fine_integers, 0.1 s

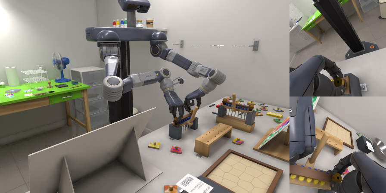R 470 -75 112, 1 1 -100, 95 -30 0, 16, tips 17 31 124, 25 59 126, 7 64 126, -10 43 56, -22 42 51. L 470 72 113, 0 -1 -100, 93 37 0, 17, tips 14 -29 124, 24 -59 125, 6 -62 125, -10 -43 56, -22 -42 51. Base. Camera 1007 -827 509, -69 66 -29, 70 72 -1
46973,-7451,11233,-25262,-18579,-199,1567,1677,3082,12444,2452,5865,12553,725,6435,12637,-1044,4259,5612,-2193,4159,5102,47038,7232,11308,17655,25945,-108,1651,1428,-2900,12427,2373,-5937,12471,553,-6164,12475,-1019,-4276,5562,-2193,-4196,5086,0,0,0

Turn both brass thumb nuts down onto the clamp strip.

46927,-7556,11275,-25258,-18574,-172,110,1626,4340,12116,2270,5134,12305,626,5266,12227,-1069,4282,5589,-2151,4161,5090,47003,7108,11336,17661,25943,-151,149,1323,-4206,12054,2267,-5348,12309,539,-5074,12015,-1053,-4224,5617,-2127,-4112,5167,-6,-6,-1
